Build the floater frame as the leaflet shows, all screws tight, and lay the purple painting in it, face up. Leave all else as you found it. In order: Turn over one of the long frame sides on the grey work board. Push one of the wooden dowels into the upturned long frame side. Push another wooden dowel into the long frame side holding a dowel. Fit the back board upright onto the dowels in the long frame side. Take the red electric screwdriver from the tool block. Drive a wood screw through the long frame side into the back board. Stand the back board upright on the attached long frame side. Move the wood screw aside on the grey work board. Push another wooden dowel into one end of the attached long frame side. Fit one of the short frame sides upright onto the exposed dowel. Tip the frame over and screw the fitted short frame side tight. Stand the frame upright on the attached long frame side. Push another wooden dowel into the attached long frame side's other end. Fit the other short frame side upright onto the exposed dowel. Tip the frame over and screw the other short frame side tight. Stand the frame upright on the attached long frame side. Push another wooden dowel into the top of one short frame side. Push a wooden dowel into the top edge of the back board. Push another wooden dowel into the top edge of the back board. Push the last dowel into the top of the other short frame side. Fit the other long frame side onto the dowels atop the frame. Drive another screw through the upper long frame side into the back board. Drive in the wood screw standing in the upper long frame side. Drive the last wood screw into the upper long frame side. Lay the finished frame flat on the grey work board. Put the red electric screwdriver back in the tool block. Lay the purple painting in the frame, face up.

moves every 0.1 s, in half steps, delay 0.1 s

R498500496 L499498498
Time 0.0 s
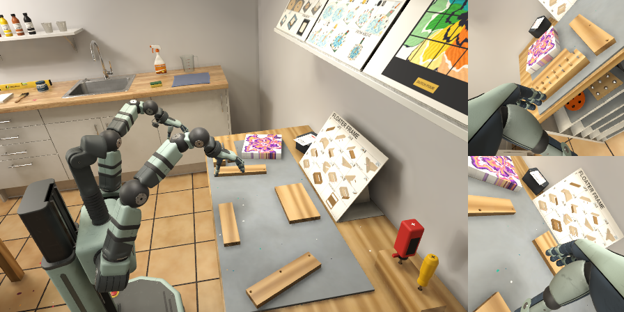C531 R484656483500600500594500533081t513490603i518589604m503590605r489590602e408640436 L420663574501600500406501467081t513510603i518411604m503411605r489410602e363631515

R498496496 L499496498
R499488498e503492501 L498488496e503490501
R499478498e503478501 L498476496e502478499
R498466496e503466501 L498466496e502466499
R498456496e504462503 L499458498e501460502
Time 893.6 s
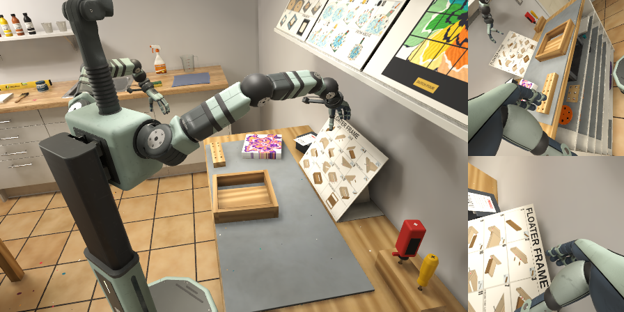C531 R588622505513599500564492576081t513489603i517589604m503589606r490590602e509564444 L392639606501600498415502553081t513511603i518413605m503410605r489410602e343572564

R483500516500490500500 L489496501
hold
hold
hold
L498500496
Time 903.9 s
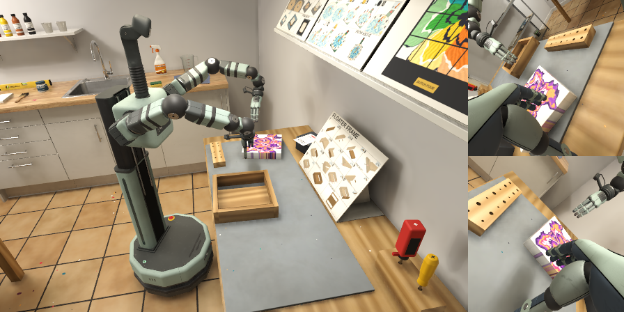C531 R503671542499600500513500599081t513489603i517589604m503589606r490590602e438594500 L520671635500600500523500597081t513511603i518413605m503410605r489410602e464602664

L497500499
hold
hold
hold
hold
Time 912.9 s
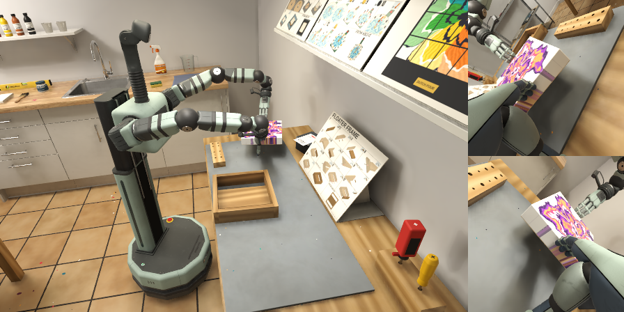C531 R518670544499600500513500599081t513469589i518611589m503610591r489611588e446610506 L531670631500600500517500599081t512531589i518389589m503390591r490390588e470609647

Lm500484489 B500456511
Lr499487488 B500450513
Rm499516488 Li500500501 B499444514
Ri500502499 Li500501501 B499438515
B499435516
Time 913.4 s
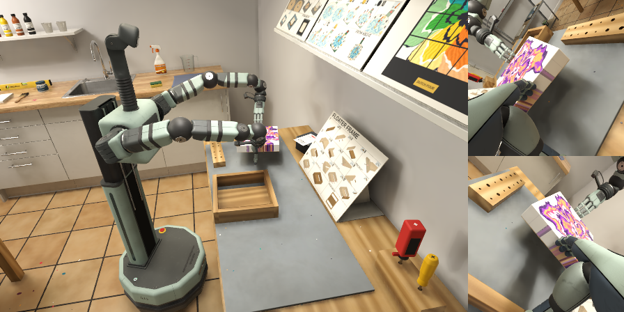C531 R512670526499600500508500600081t513469589i518611589m503610591r489611588e442610486 L522670613500600500513500599081t512531589i518389589m503389591r490389588e460609628

Ri499502499 B499430518
B499429518
B500426519
Ri499501499 B500426518
B499426518
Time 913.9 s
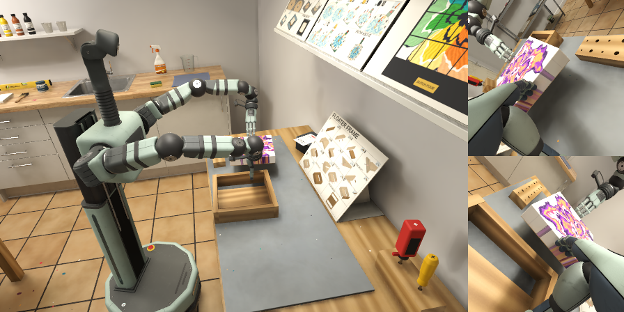C531 R506670499499600500502500600081t513469589i518611590m503610591r489611588e439611456 L509670587500600500506500600081t512531589i518390589m503389591r490389588e447609598

Rr501511490 Lm500485488r499488487 B499428518
B500429518
B500432517
Ri500501499 Lr499487488 B499436516
B499441515
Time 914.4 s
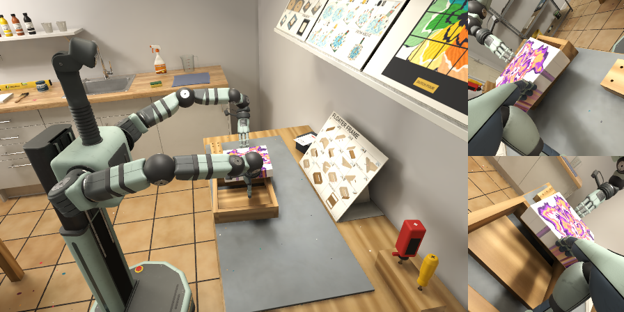C531 R501670471499600500496500600081t513469589i517611589m503610591r489611588e437611424 L499670559500600500500500600081t512531589i518390589m503390591r490389587e436609567

Rm499517488 B499446514
B499451512
Lr499487489 B499458510
B500466509
Ri501500500 B500474507
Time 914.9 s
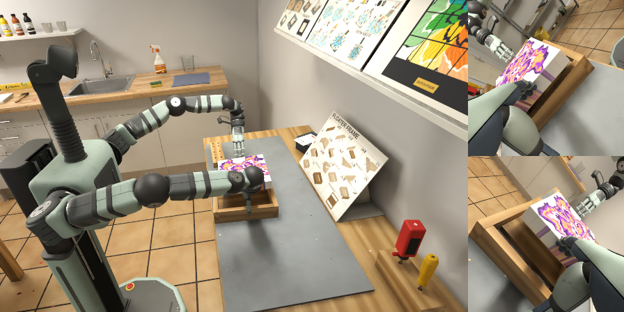C531 R499670452499600500491499600081t513469589i517611589m504610591r490611588e437611401 L493670540500600500495500600081t512531589i518390589m503389591r490389587e430609543

B500482505
B500490503
Rm498517487
hold
hold
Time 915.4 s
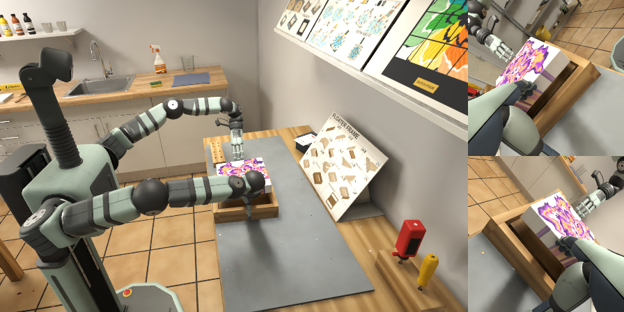C531 R498670448499600500490500599081t513469589i518611589m504610591r490611588e437611394 L491670535500600500494500600081t512531589i518390589m503389591r490389587e428609536

Lr499487489
hold
hold
hold
Rm498517486 Lm499484489
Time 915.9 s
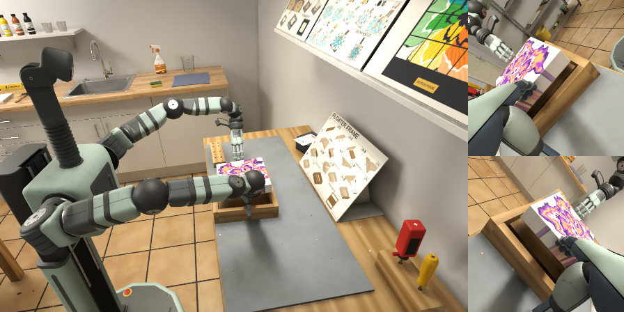C531 R498670448499600500490500599081t513469589i518611589m504610591r490611588e437611394 L491670536500600500494500600081t512531589i518390589m503390591r490389588e428609536

hold
hold
hold
R486498517 L499496473r499487487
R485502515r500510490 L501500472
R486506512500496500500 L500502470500508500500
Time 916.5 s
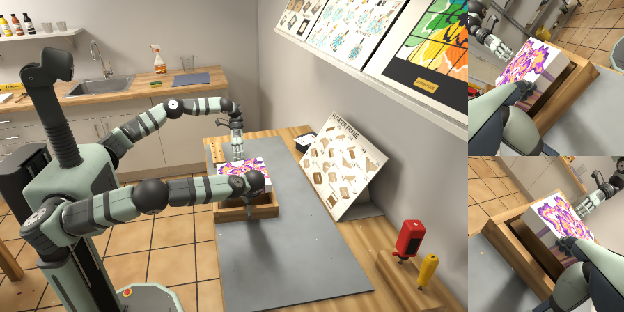C531 R498670448499600500490500599081t513469589i518610589m504610591r490611588e437610394 L491670536500600500494500600081t512531589i518390589m503389591r489389588e428609536

R487508509 L502504470m500484488
R487510509 L502506470500508500500
R485508510501496497500 L502506470r500487487
R485508510r501511491 L502506470497508499500
R485508510499498498500 L502506470497510499500
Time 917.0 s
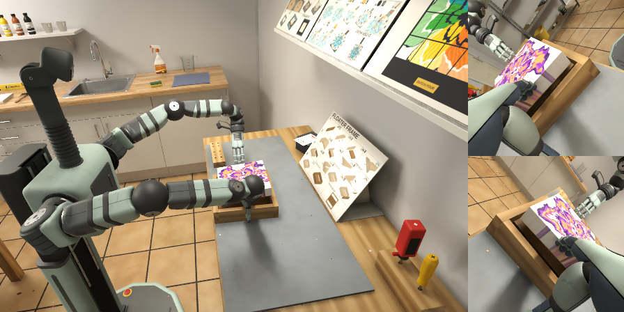C531 R498674446499600500491499600081t513469589i518610589m503610591r489611587e437610392 L492674534500600501495499600081t512531589i518390589m503389591r489389588e429611536

R486506512 L500504470m500484487
R489502513 L501500472
hold
R489496517m499517486r501510491
Lm500485488
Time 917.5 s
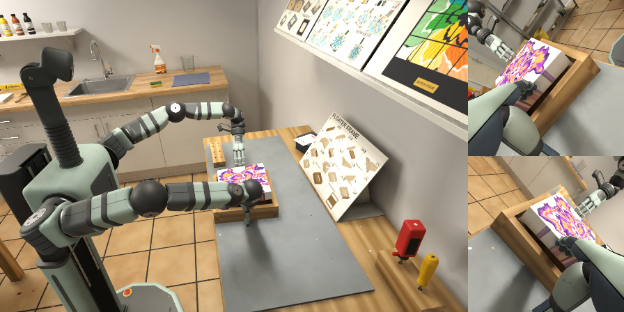C531 R497676444499600500493500600081t513469589i518610589m503611591r489611587e437610391 L493676533500600500497500600081t512531589i518390589m503389591r490389587e430613535

Rr501510492
R490494519 L498494476
R490498519 L498498476
R489502517 L496502475
R489508517 L496506475
